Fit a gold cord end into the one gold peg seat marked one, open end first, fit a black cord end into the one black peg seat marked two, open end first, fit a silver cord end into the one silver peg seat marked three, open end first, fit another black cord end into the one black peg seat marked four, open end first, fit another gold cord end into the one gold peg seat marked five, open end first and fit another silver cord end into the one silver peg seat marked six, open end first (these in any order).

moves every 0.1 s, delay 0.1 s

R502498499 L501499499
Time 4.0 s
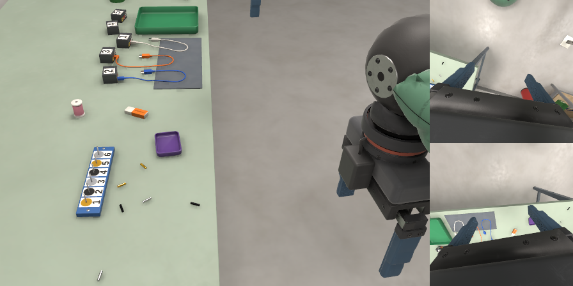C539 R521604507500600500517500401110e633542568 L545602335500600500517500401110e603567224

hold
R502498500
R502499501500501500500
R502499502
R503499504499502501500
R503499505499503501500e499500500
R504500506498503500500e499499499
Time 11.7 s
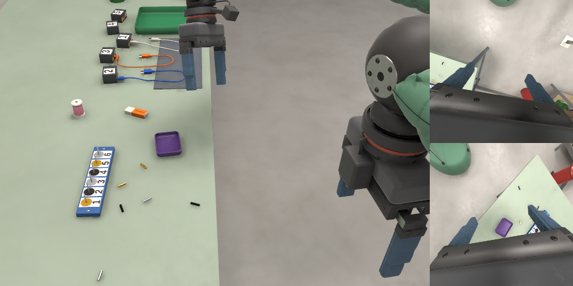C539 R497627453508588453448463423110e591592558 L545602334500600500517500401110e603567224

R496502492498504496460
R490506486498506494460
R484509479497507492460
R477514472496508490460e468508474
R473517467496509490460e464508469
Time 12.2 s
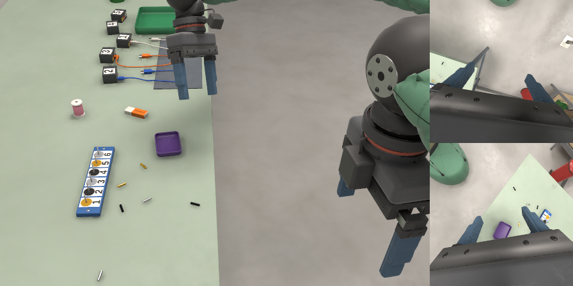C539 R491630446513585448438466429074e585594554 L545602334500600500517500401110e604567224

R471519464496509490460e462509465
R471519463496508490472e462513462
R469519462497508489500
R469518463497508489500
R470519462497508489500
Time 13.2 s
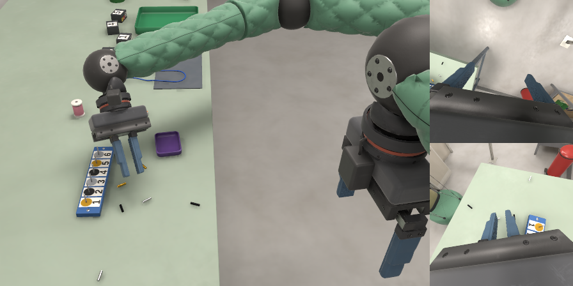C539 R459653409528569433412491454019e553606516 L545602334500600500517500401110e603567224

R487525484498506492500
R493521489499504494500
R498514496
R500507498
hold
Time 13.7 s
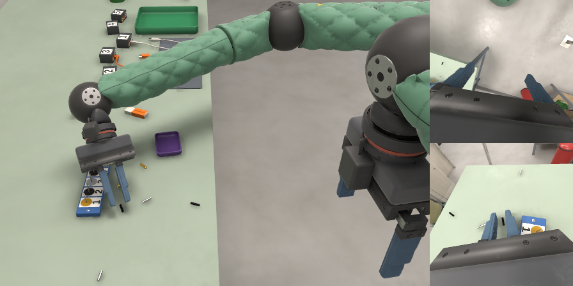C539 R453664403531564430408500460019e547614504 L545602334500600500517500401110e603566224

hold
hold
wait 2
R502499501
R502499502
hold
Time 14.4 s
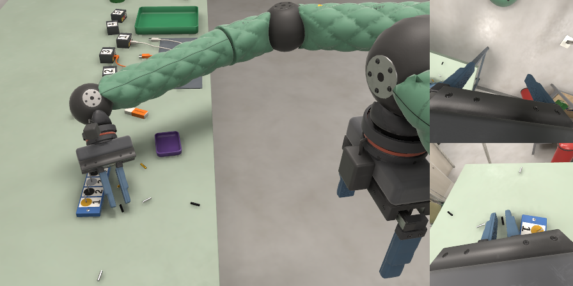C539 R453665403530564430408500460019e547614504 L545602334500600500517500401110e603566224

R501498500
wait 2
R501502499
R501505499
R501506499
R501504500
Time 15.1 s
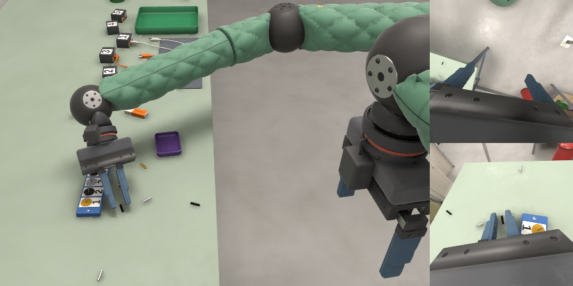C539 R453667403531564430408500460019e547615504 L545602334500600500517500401110e603566224

R502502500
R502501500e494501488
hold
hold
hold
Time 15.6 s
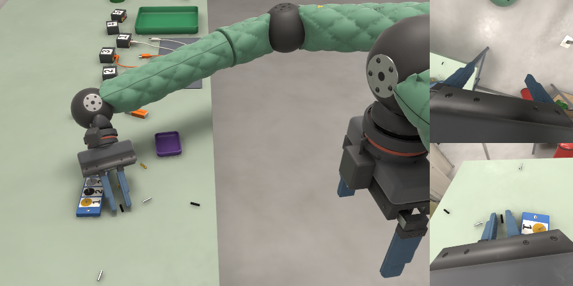C539 R453668403530564430408500460019e547615503 L545602334500600500517500401110e603566224

R501501499500500500481
hold
hold
hold
R502501499
hold
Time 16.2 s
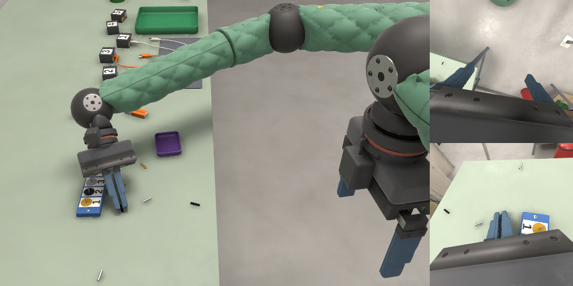C539 R453668403531564429408500460004e547615503 L545602334500600500517500401110e603567225

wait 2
R501496499501500501500
R501491500502500502500
R500481501504499506500
R500474503507497511500
R498474505509496514500
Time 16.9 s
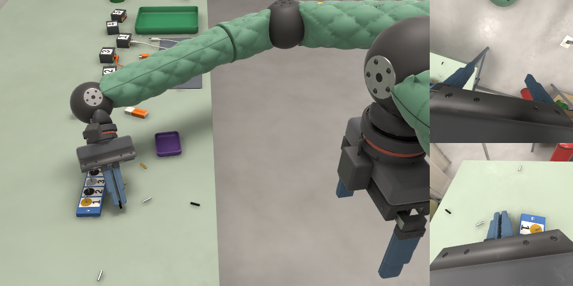C539 R453664404527568432409496459004e547613505 L545602334500600500517500401110e603567224

R497482507510496516500
R494490509510496516500
R493495510511495515500
R493498511511495515500e498485497
R494496510511495516500
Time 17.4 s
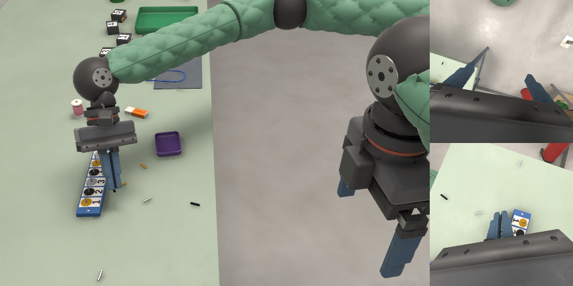C539 R450658408511585448416480450004e548602509 L545602334500600500517500401110e603566224

R494496511512495515500
R494497510512495514500
R493497511513494515500
R493498511513494514500
R493497510513494514500
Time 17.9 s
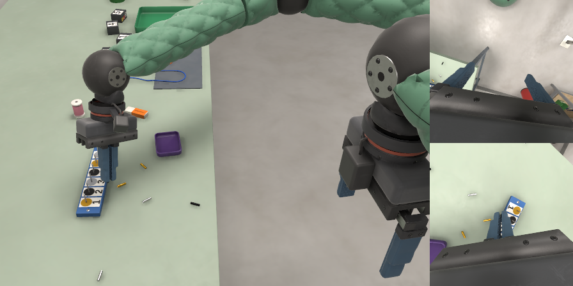C539 R446657414491594467428471437004e549594512 L545602334500600500517500401110e603566224

R493497511513494514500
R494497511514494513500e496489492
R493497511514494513500e495490491
R493497510514495512500e495492490
R493497511515495512500e496492491
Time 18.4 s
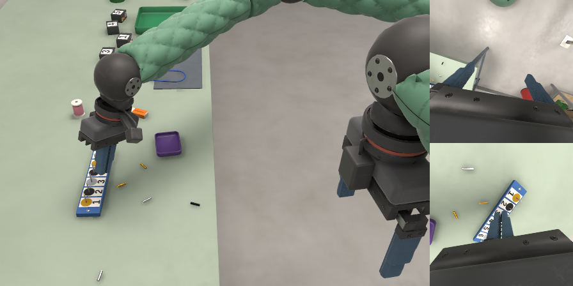C539 R441657420471595489442473423004e550587512 L545602334500600500517500401110e603566224

R493498511515494511500e495493489
R492496511515494511500
R493498511515495511500
R493497511516495511500
R495499509516495510500
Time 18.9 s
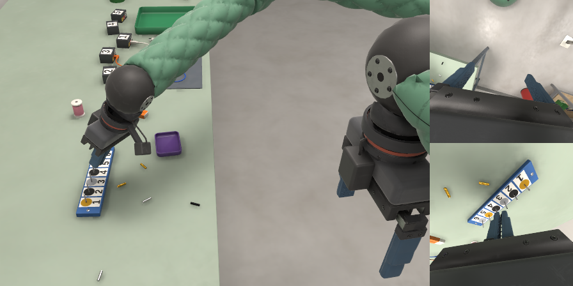C539 R437656426453588510455485412004e549581511 L545602334500600500517500401110e603567224

R496501506515495510500
R497502505512497508500
R499503503509498505500e493501486
R500502502
R501501501502500501500
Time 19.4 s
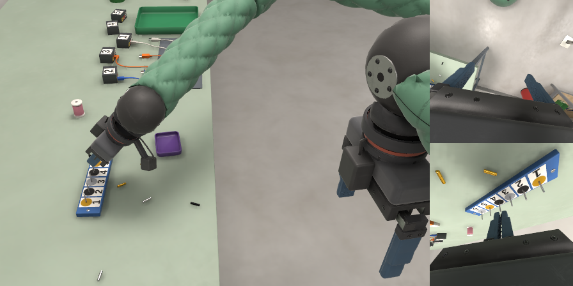C539 R435658429441577524462500408004e548579508 L545602334500600500517500401110e603566224

hold
hold
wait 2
R501498499
hold
R501498499
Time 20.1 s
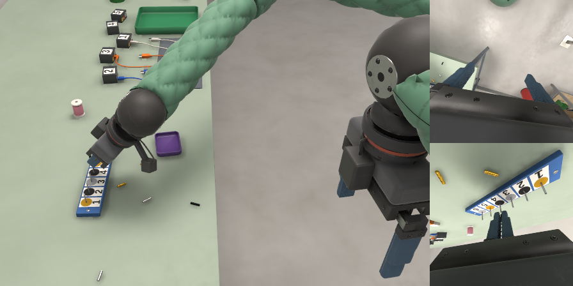C539 R435658429441577525461500408004e547579507 L545602334500600500517500401110e603566224

hold
hold
hold
R502499500
R503500500
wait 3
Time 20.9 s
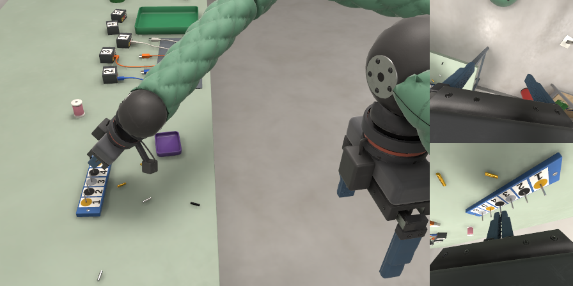C539 R435659429441577525461500408004e547579507 L545602334500600500517500401110e603566224

hold
R500499501
R500500501
R501501500
R502501500
R502501500
R501502500
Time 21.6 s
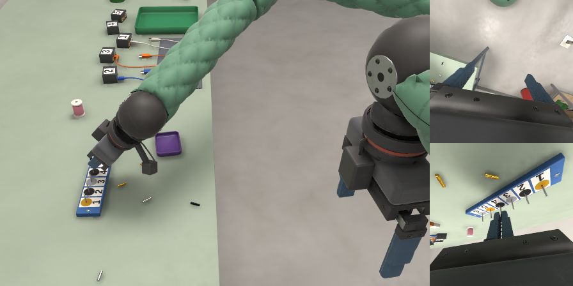C539 R435660429441577525461500408004e547580508 L545602334500600500517500401110e603566224

R501503500
R501504500
R501505500
R501505500
R502504500
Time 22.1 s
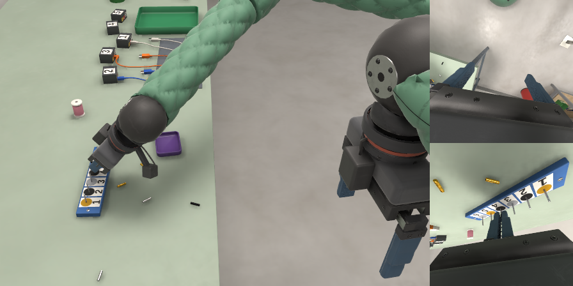C539 R435663429441577525461500408004e547581507 L545602334500600500517500401110e603566224

R502503500
R501502500
R501501500
hold
hold
hold
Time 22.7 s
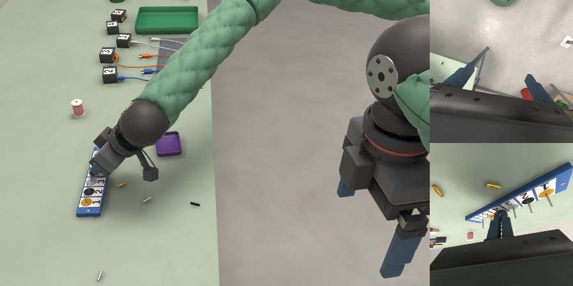C539 R435664429441576525461500408004e547583507 L545602334500600500517500401110e603566224

R501500500499500500510
R501500500499500500509
hold
hold
hold
hold
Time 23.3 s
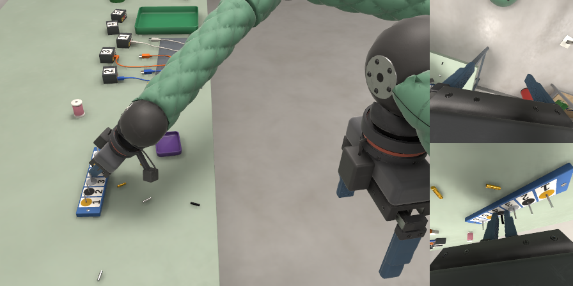C539 R435665429441577524461500408013e547583507 L545602334500600500517500401110e603567224

hold
hold
R501494499e496498491
R501490499e496496491
R502482499498501501500e498498496
R503480499494504502505e500500500
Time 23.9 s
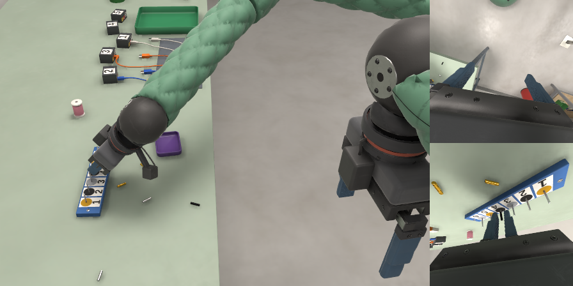C539 R435662429441577524461499408013e547581507 L545602334500600500517500401110e603567224

R504482498489507503500e501504503
R506487496486509504500
R508493495484510504500
R509498494483510504500
R509500494483511504500
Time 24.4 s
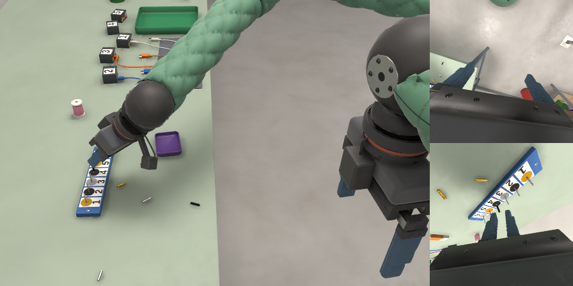C539 R438656426438577514448474418018e551583514 L545602334500600500517500401110e603566224

R509499493483511504500
R509499493483510503500e503513506
R510498494482510502500e503513506
R511499493482510502500e502513504
R510499493483510502500
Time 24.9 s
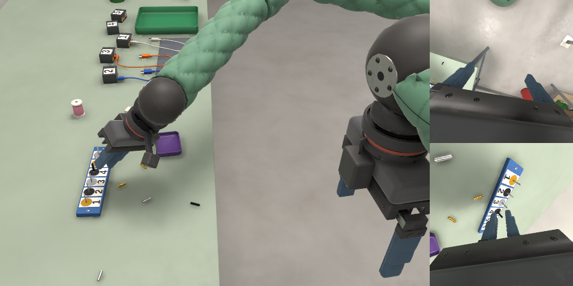C539 R442657423436577503437451439018e553587519 L545602334500600500517500401110e603566224

R510499493483511502500
R509498493482511501500
R510499494482510501500
R509498494483510501500
R511499493482510500500e504513505
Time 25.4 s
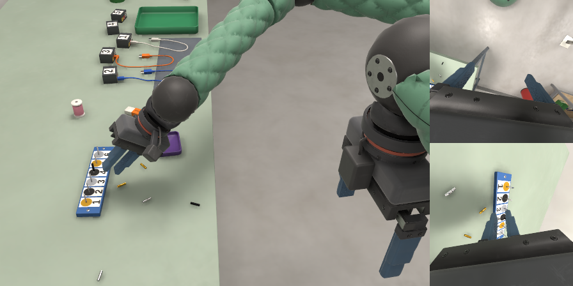C539 R446657420434575492430435470018e557594525 L545602334500600500517500401110e603567225

R510498494482509499500
R509497495482510499500
R510498493483510499500
R510499493482509499500
R510499494482509498500e507531504
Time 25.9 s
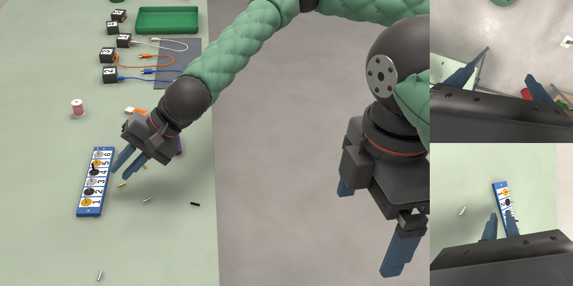C539 R451657417433571481427432505018e561600530 L545602334500600500517500401110e603567225

R510499494482509498500e509542503
R509500494483509498500e509546500
R508499495485507498500e509546498
R507498496488506498500e510552494
R507499496488506498500e511557490
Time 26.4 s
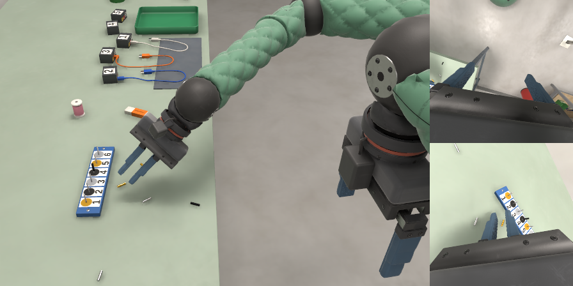C539 R455657414432566470427441535018e567619533 L545602334500600500517500401110e603567224

R506499495488505498500e512559486
R507499495488505498500e514563481
R507499496488506498500e516566476
R508499495486507497500e518568470
R509499494484507496500e520571463
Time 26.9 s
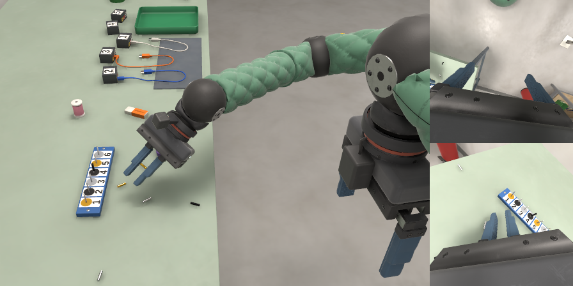C539 R458657413431562463429454554018e575648528 L545602334500600500517500401110e603566225

R509500494484507496500e522572455
R509501495483508496500e524570448
R509504494482508495500e526566443
R509508495482508495500e527562439
R507512495483507495500e526552442
